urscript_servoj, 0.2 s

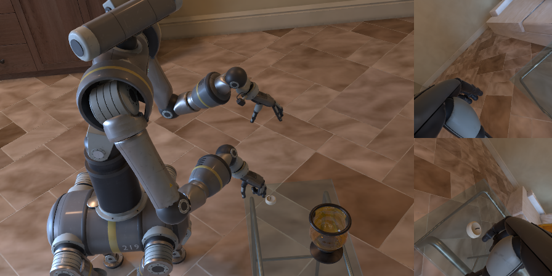R joints 40 24 -64 98 -6 -77 63, 519 -67 625, -7 -17 -98, 100 -1 -7, 38, tips 13 5 105, 12 73 106, 5 37 62, -8 34 56, -18 32 50. L joints 31 6 -17 120 -2 -92 18, 586 115 815, 0 0 -100, -100 0 0, 81, tips 13 10 103, 18 -89 104, 3 -89 105, -11 -90 102, -24 -88 86. Torso joints 181. Camera 440 -1170 1816, -4 77 -64, 100 -2 -9
servoj([0.7043, 0.4189, -1.1111, 1.7037, -0.1114, -1.3506, 1.0909]) # right
rq_move(136) # right
set_thumb([0.013, 0.005, 0.105]) # right
set_index([0.012, 0.073, 0.106]) # right
set_middle([0.005, 0.037, 0.062]) # right
set_ring([-0.008, 0.034, 0.056]) # right
set_little([-0.018, 0.032, 0.050]) # right
servoj([0.5447, 0.1115, -0.2948, 2.0881, -0.0396, -1.5981, 0.3113]) # left
rq_move(0) # left
set_thumb([0.013, 0.010, 0.103]) # left
set_index([0.018, -0.089, 0.104]) # left
set_middle([0.003, -0.089, 0.105]) # left
set_ring([-0.011, -0.090, 0.102]) # left
set_little([-0.024, -0.088, 0.086]) # left
set_torso([0.181])

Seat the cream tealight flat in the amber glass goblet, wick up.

servoj([0.7218, 0.4030, -1.1037, 1.6729, -0.0996, -1.3397, 1.0786]) # right
rq_move(150) # right
set_thumb([0.013, 0.009, 0.105]) # right
set_index([0.012, 0.070, 0.106]) # right
set_middle([0.005, 0.037, 0.063]) # right
set_ring([-0.009, 0.034, 0.055]) # right
set_little([-0.017, 0.032, 0.050]) # right
